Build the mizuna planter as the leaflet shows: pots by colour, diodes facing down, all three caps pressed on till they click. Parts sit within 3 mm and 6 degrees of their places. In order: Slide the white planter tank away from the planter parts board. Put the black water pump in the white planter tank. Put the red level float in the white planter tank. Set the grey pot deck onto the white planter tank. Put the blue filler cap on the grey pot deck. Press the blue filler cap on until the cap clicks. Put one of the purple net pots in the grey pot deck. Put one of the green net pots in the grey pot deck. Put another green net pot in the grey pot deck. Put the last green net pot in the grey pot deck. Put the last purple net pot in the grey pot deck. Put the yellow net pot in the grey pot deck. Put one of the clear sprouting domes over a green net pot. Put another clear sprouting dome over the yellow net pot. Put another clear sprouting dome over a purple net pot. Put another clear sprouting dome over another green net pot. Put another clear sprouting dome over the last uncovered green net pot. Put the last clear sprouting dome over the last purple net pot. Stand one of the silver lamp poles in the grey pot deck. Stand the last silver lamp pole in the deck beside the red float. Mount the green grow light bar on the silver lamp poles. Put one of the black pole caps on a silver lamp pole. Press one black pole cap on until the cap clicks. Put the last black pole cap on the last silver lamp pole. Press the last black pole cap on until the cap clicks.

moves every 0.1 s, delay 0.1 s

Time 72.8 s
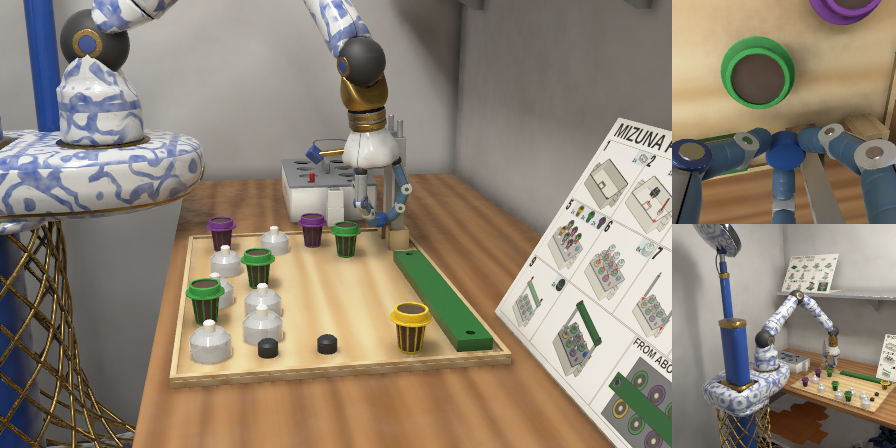C515 R518575542511599512548484586024t500481646i517510646m481511646e467455571

R498493500
R496485500
R493476500e488486507
R492468500
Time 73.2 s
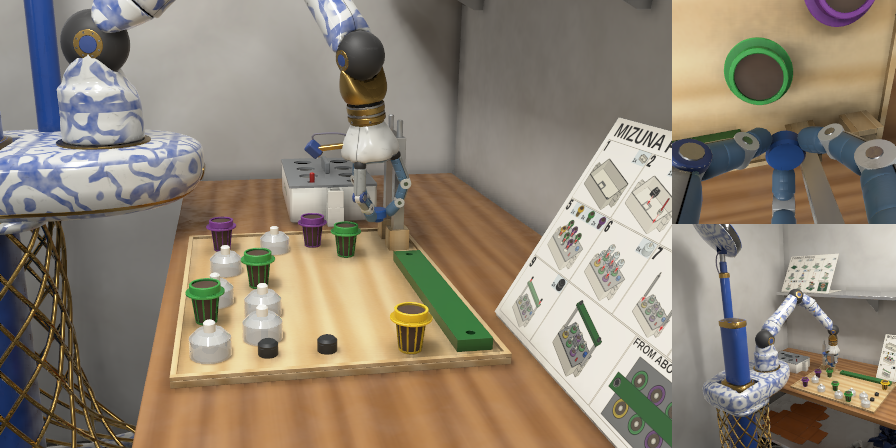C515 R518572542511599512548484586024t500481646i517510646m481511646e465453571

R489459501
R487453502
R486450505
R486450508
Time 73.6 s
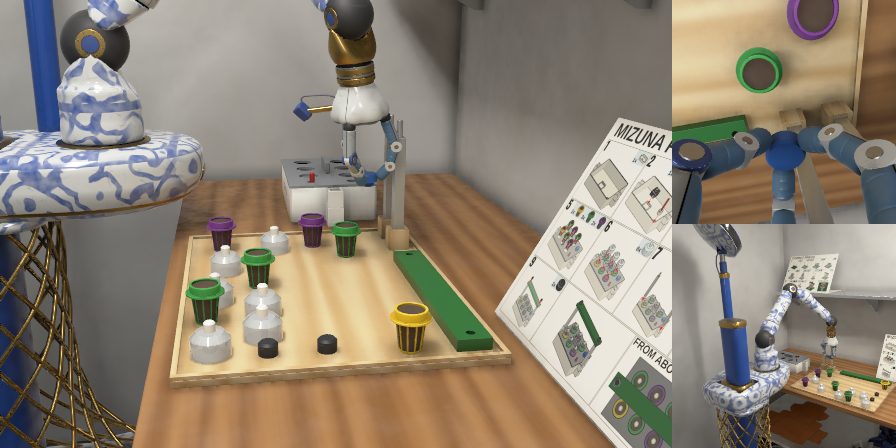C515 R513556542512599512548484586024t500481646i517510646m481511646e455443574

R487451512e466478509
R487452516e465480509
R488456525
R490462532
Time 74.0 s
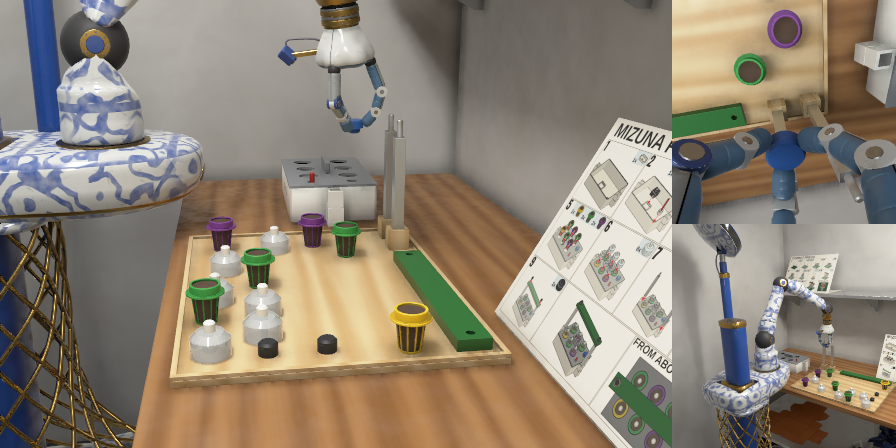C515 R508535547512599512548484586024t500481646i517510646m481511646e439433577

R493474541
R496488548
R499503550
R502515549
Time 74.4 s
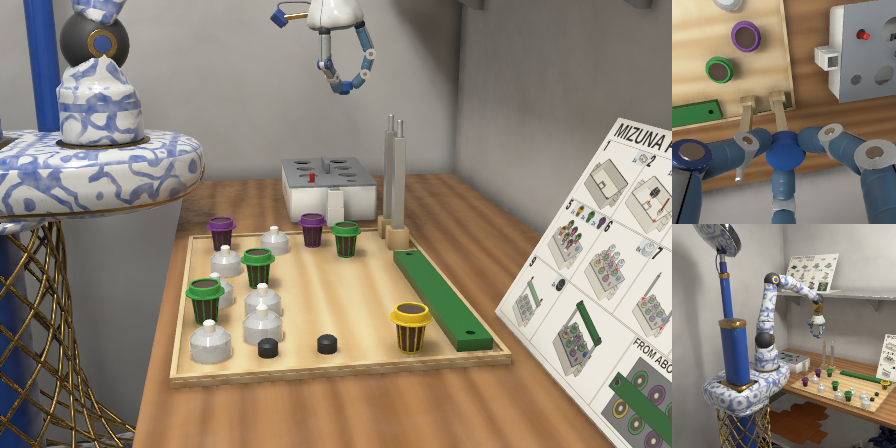C515 R504523564512599511548485586024t500481646i517510646m481511646e426428579

R504524546
R505530543e514509522
R506535538
R506539535
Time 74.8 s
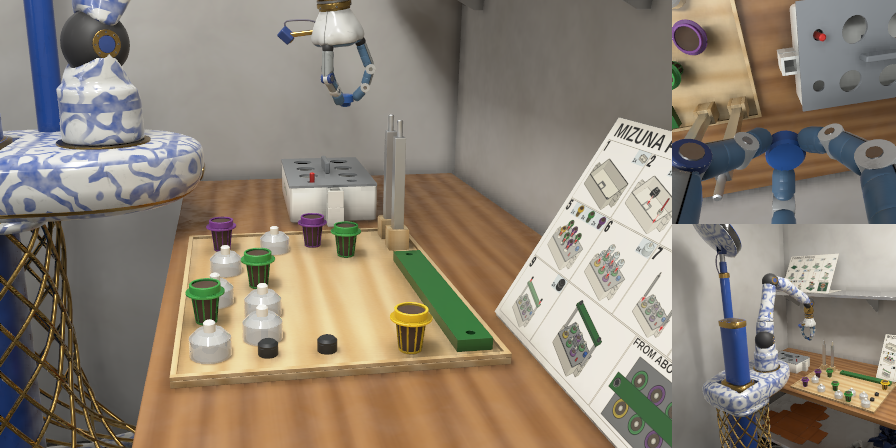C515 R506533584511599511548485586024t500481646i517510646m481511646e429430586

R506541530
R505542525
R504538518
R503531511
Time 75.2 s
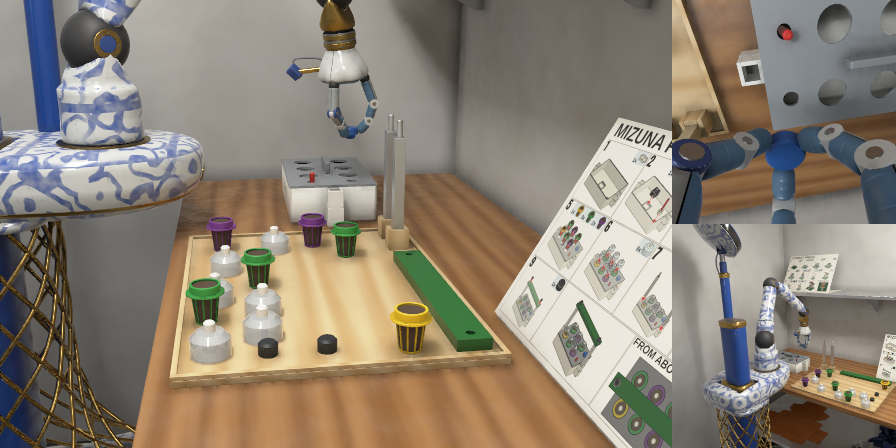C515 R508550597510599511549485586024t500481646i517510646m481511646e438436595

R502523506
R501517503
R500509500
Re501502503
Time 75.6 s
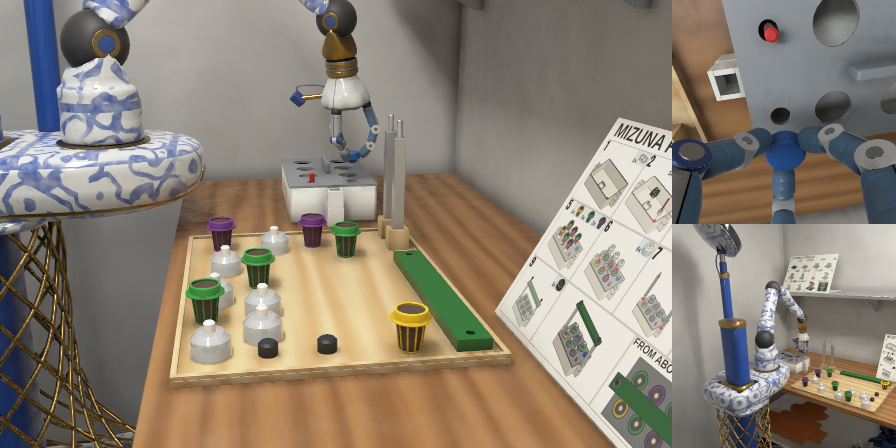C515 R509561600511599511548485586024t500481646i517510646m481511646e445441598

hold
hold
R500506500
R500512501
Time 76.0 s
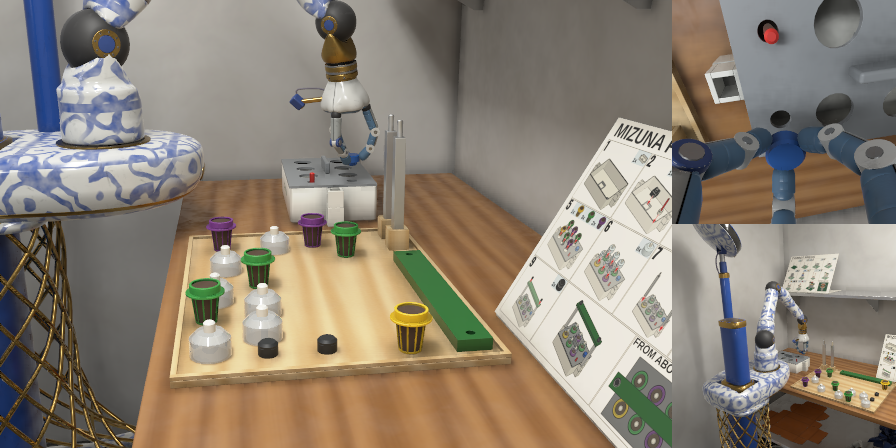C515 R509562600511599512548485586024t500481646i517510646m481511646e445442599

R500515502501500500500
R500514501501500499500
R500512500
R500509500
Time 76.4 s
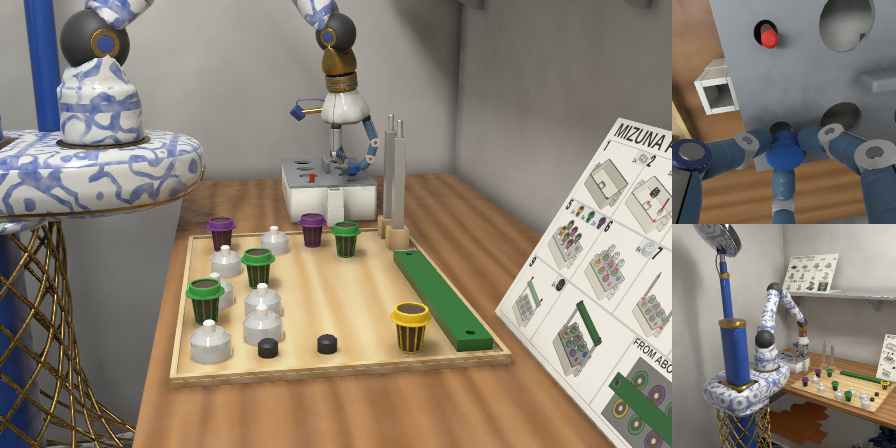C515 R509568601511599512548484586024t500481646i517510646m481511646e448444599

R500507500
R500506500
hold
hold
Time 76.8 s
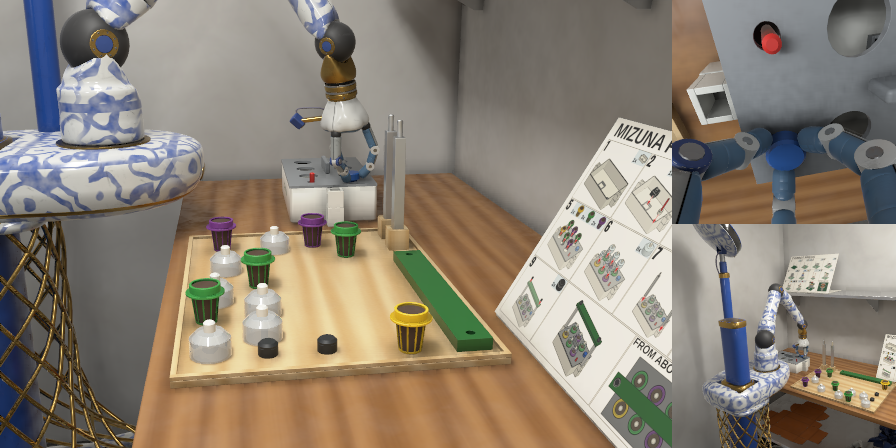C515 R509571601512599512548484586024t500482646i518510646m481511646e450445599

Rt500507497i490494495m509494496
R500501501t500502499i496498499m503498499
Rt500499500i501500500m499500500
Rt500499500i501500500m499501500
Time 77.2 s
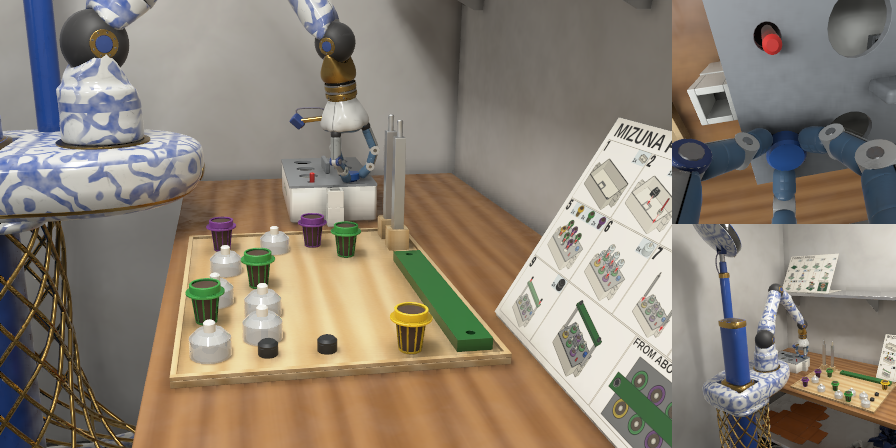C515 R509571601512599512548484586025t500481646i518511646m481511646e450445599

R500501500t500498500i502501499m499501499
R500500500t500497500m498501499
R500498500t500492501i505502500m495502500
R500495500t500489501i505503500m494503500
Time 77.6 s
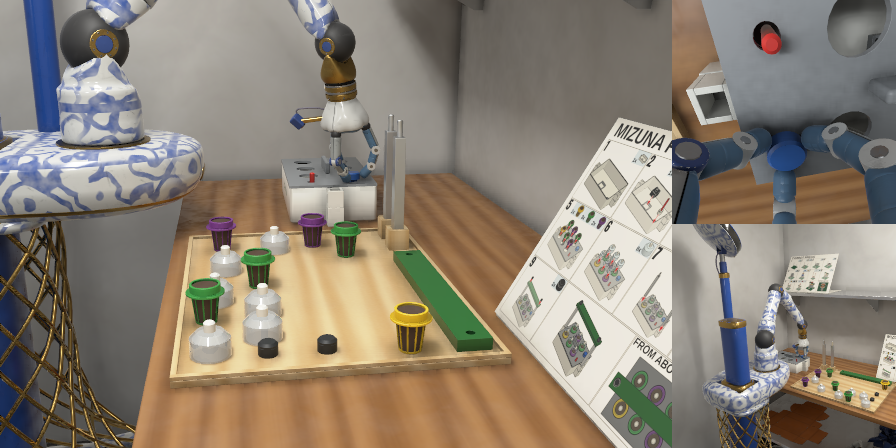C515 R509571601512599512548484586029t500480645i520512646m479513646e450445599

R500493501498500503500m496502501
R500491501495500505500t500496500
R501491501492500507500
R501491501491500507500t500501500m501500500
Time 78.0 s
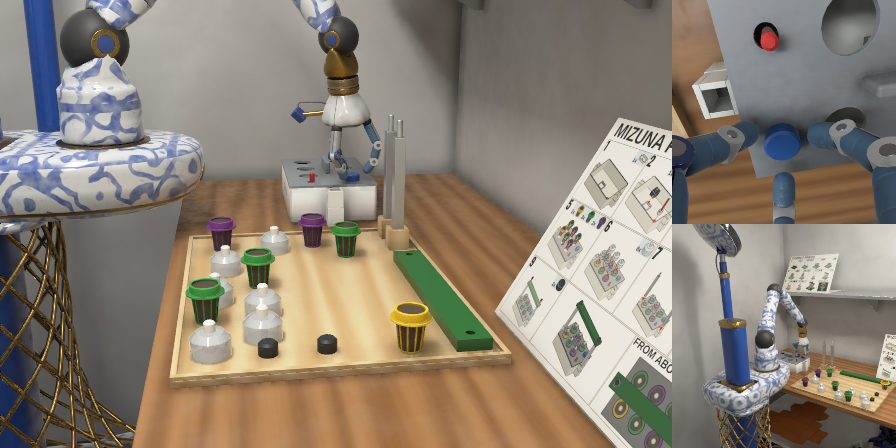C515 R509568601508599509549488586043t500470646i524515646m474515646e449446601

R501495500494500505500
hold
hold
hold
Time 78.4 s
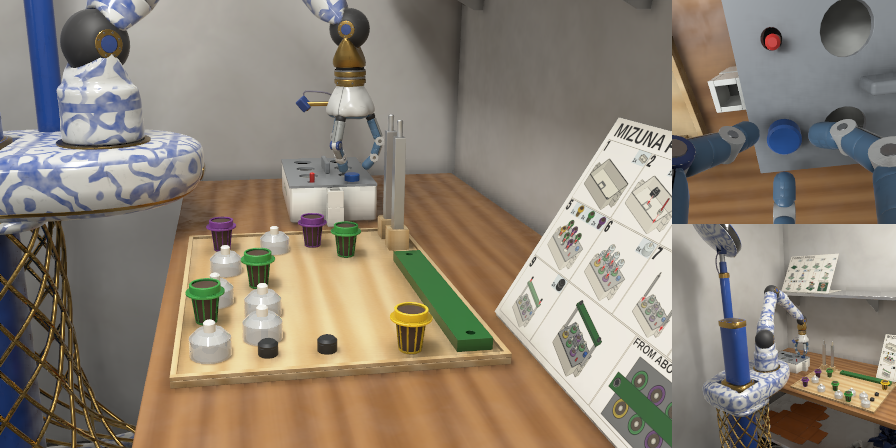C515 R509566601501600501549499587043t500471646i525515646m475515647e448448607

Rt500502500i499499500m502498500
Rt500504500i497498500m504497500
R500499500
Rt500504500i497498500m504498500
Rt500504500i497498500m504498500
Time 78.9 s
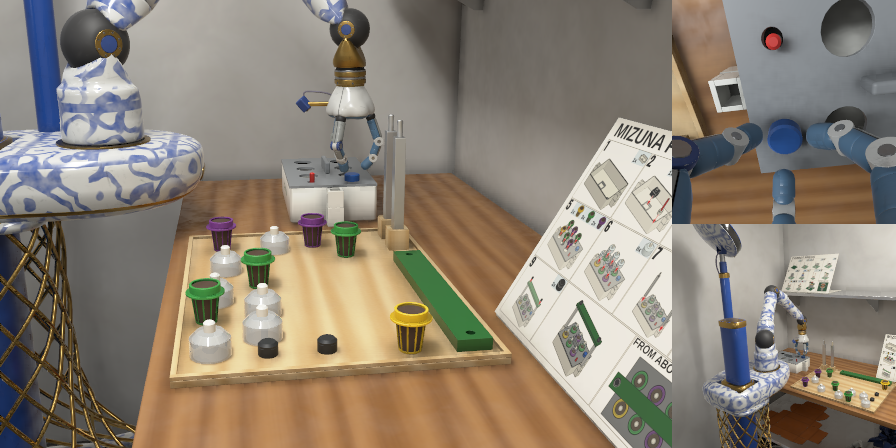C515 R509566601501600501549499587036t500474646i523514646m478513647e448448607

R500500500t500504500i497498500m504498500
Rt500504500i497498500m504498500
Rt500504500i497498500m504497500
Rt500504500i497498500m504497500
